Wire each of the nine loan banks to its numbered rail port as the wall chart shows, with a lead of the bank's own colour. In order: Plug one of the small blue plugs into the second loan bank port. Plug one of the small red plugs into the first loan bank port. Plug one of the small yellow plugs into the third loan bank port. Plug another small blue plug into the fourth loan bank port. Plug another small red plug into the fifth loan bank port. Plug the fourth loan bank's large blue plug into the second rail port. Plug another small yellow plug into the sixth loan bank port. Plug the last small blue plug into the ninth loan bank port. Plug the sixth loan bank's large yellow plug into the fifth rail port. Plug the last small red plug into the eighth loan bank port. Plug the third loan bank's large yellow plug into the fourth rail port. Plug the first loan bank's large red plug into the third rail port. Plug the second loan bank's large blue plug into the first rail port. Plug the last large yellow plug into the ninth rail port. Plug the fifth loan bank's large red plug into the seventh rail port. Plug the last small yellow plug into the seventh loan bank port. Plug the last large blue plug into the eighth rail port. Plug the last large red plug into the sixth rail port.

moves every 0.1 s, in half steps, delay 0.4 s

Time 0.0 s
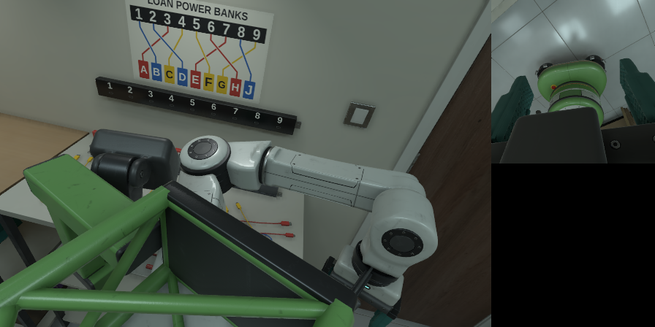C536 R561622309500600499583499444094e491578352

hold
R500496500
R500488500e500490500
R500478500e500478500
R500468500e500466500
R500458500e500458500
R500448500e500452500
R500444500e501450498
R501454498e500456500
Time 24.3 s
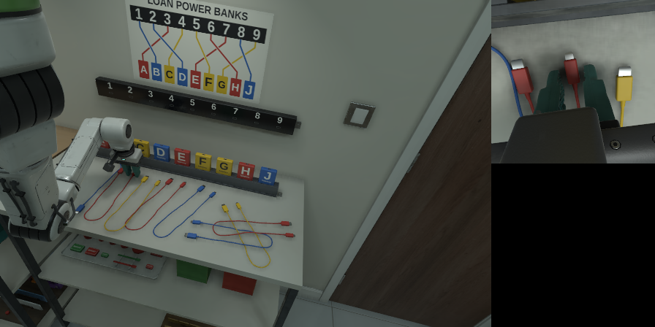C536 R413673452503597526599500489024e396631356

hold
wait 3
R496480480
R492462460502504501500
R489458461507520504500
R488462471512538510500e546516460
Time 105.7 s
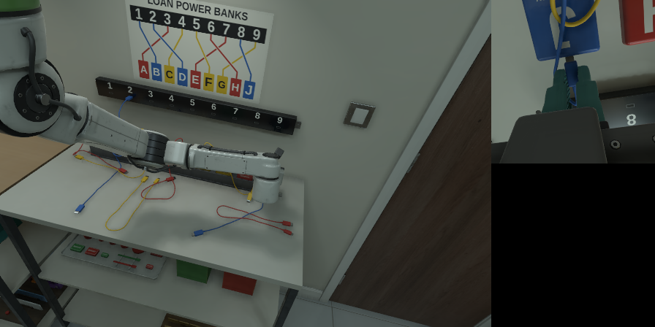C536 R540640447518529594402500519012e447606401

hold
hold
R500508500
R500500500496502501512
R500498500
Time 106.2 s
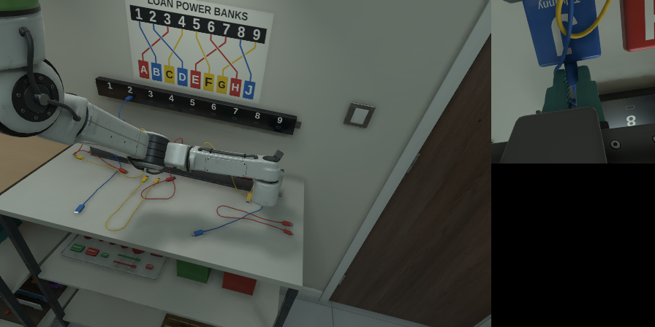C536 R541642447518527594402500519012e447606400

hold
hold
hold
hold
hold
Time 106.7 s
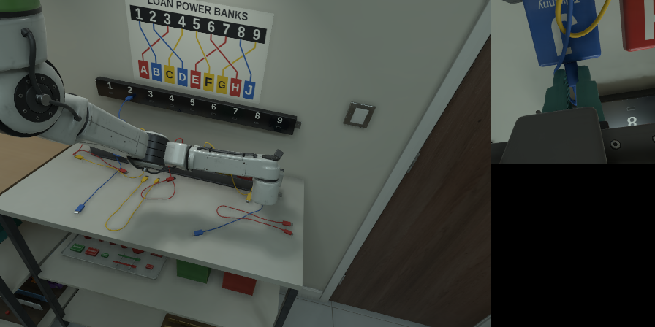C536 R541642447519529594402500520016e447607400

hold
R494492473500500500503
R489482442
R485468414496500501500
R481460402488502505500
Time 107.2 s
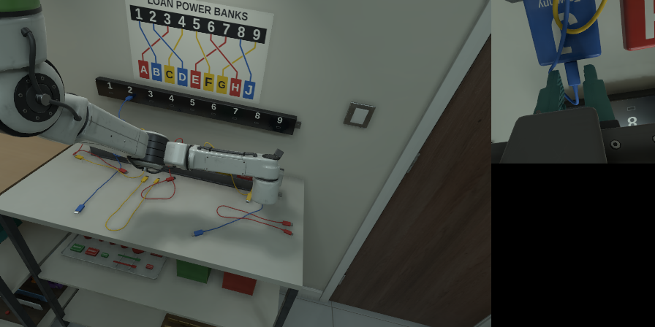C536 R541642447519529594402500520024e447606400

R474468410467510511500
R467484431446520517500
R458510472436526522500
R455534505433528521500
R458548527431530518500
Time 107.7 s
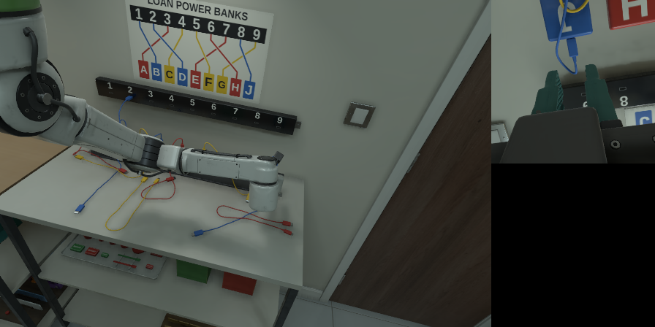C536 R537635428520536591402499522027e444609399

R463554532432532516500
R469562532433532514500
R478570529438530510500
R491570522458520506500
R500562513481508500500
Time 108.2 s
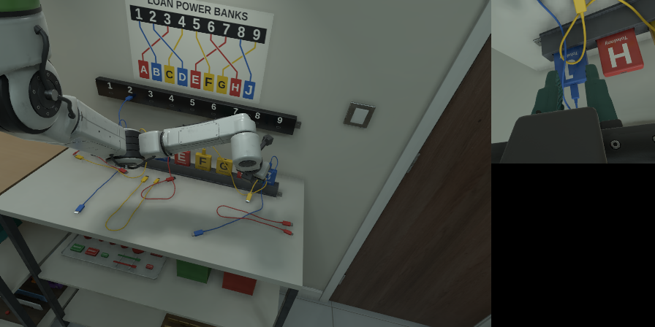C536 R526641425526582550411501545027e430608403

R503538505494502500500
hold
hold
hold
R502500494506492502500
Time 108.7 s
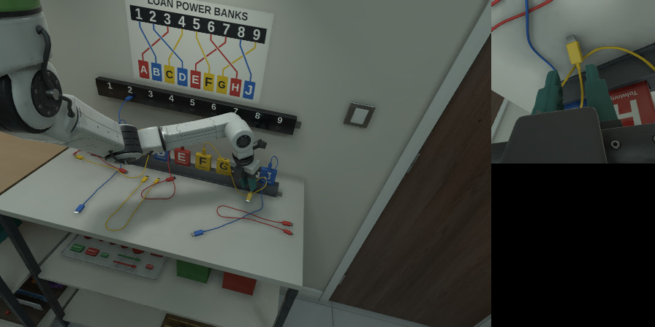C536 R523658431526596512420515558027e427607404

R503500490511482506500
R503500490518472510500
R502500494523464514500
R502498492522468511500
R502498492517476507500
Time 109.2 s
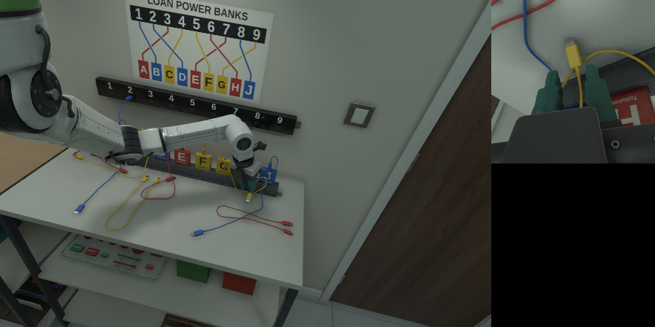C536 R523659430524596515417512555027e428607404

R501500496509488505500
R501500496
hold
hold
hold
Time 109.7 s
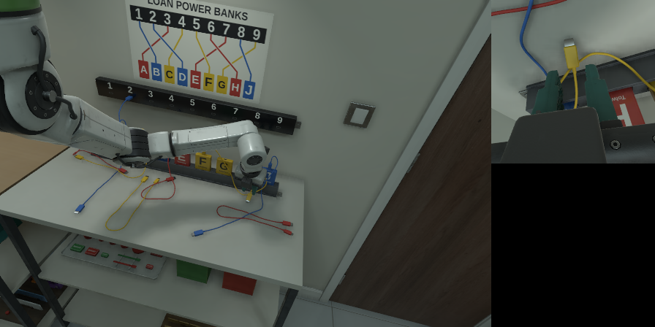C536 R524659428510593535406498533027e434607403

R502522507
R504544514
R503550516
R503542516501500498500
R503526511
hold
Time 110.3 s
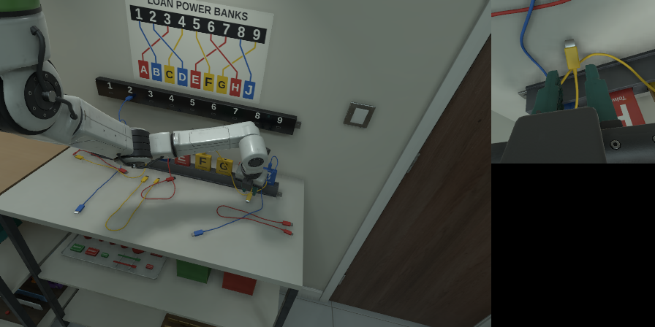C536 R524661429509593535406497533027e435607403

hold
R499498497500500500473
hold
hold
hold
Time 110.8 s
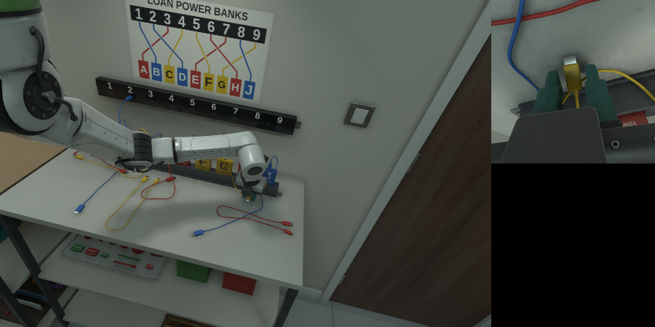C536 R525670432510593535406497533027e436609401

hold
hold
hold
hold
hold
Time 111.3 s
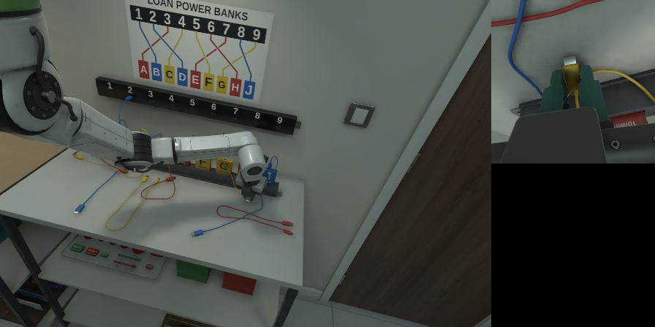C536 R525670432510593535406497533016e436609401

hold
R499474496
R496446492500496500500
R483424495498478493500
R469416499496458486500
R454418506493444481500
R446426512494438479500
R438436516494436479500
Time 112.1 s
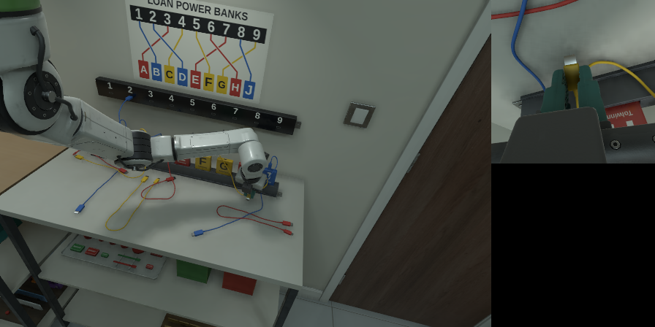C536 R524664431510593535405498532015e436608402

R436444517494436479500
R435452519494434479500
R435458519496434478500
R436462517496434478500
R438462516495434477500
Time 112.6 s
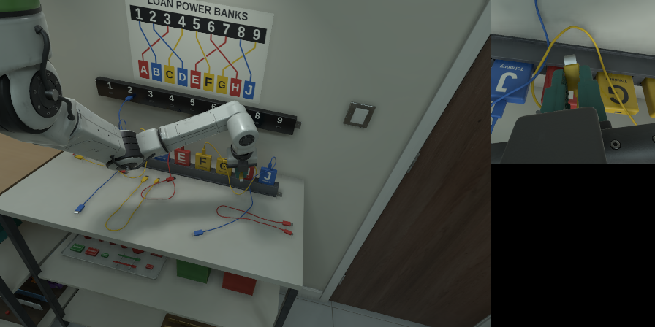C536 R513644433508593535402515484015e428610401

R441462515495434477500
R441464513495432477500e463488511
R441466513496432478500e440462538
R443466514496434478500e435454540
R448466513495434477500e444460531
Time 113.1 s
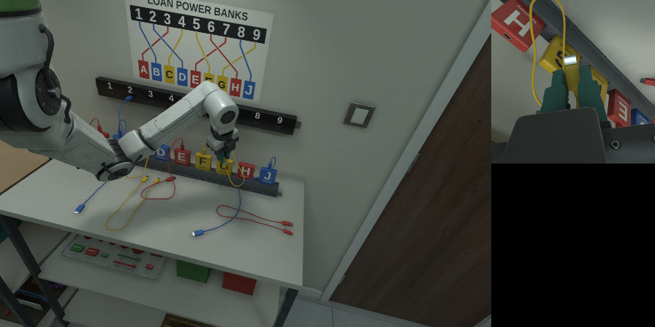C536 R496632438507594534434530431015e421616395

R449466515495432475500e451466522
R450470520495432475500e457474516
R453472523495434475500e463478509
R455476530495434475500e471484506
R456480534497434476500e474488502
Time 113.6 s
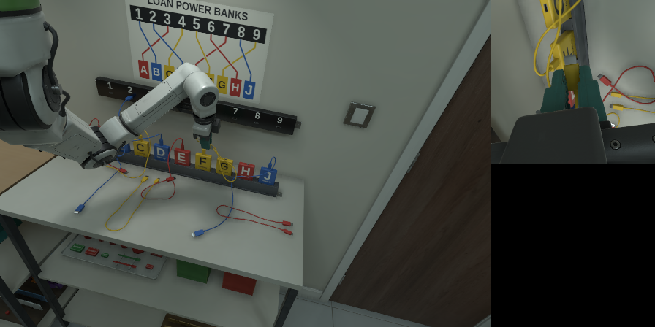C536 R481623442506594534493534406015e408609401

R460486542497434476500e471480506
R462488549497434476500e465468512
R465494558497434476500e465460516
R467500565497436476500e467458519
R475500574496440478500e476456524
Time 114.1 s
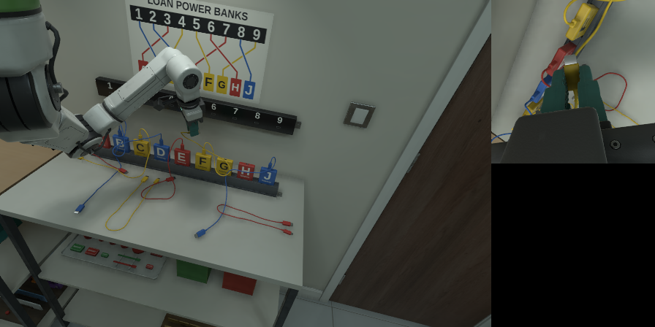C536 R468617449506594533555525420015e398604404

R481498580496446478500e497466522
R493498575498464485500e514478521
R502500561e519482519
R503500537
hold
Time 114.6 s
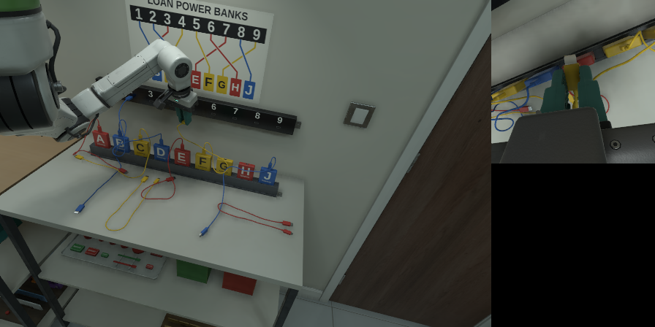C536 R460615466506594533593506465015e390593409

hold
hold
hold
hold
hold
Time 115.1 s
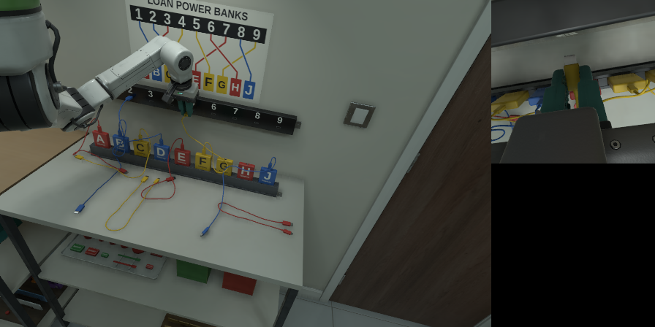C536 R459615479507594533598500480015e393589412

hold
hold
hold
hold
hold
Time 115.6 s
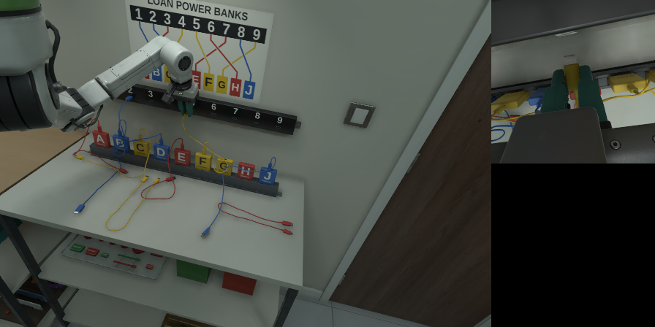C536 R459615479507594533598500480015e393589412

hold
hold
hold
hold
hold
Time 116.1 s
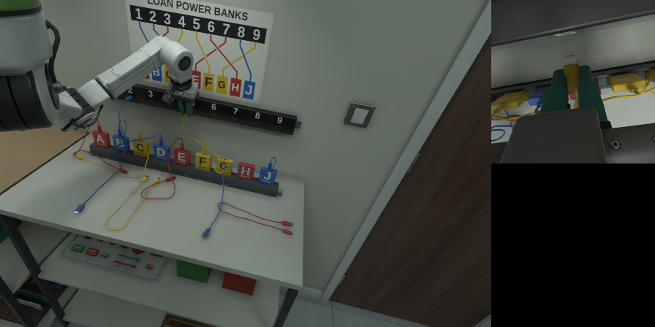C536 R459615479507594533598500480015e393589412

hold
hold
hold
hold
hold
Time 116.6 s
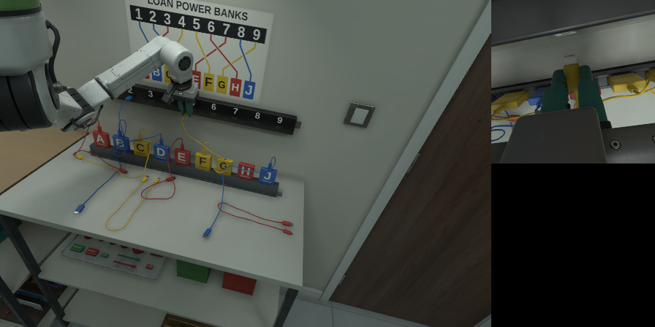C536 R459615479507594533598500480015e393589412

hold
hold
hold
hold
hold
